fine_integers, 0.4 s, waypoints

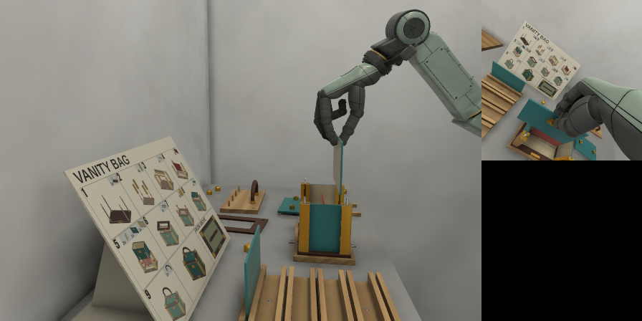R 590 241 273, 3 1 -100, 98 19 3, 0, tips 19 46 148, 31 63 150, 8 64 149, -13 51 67. Base. Camera 474 1068 373, 38 -91 -18, -92 -39 -1
58960,24121,27347,19894,24028,408,0,1919,4575,14817,3072,6283,14973,761,6427,14927,-1342,5067,6733,0,0,0

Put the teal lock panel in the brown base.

58018,18000,25571,20081,23828,550,0,2124,6187,14214,2854,5426,14675,694,5687,14510,-1340,5071,6725,-11,0,-3
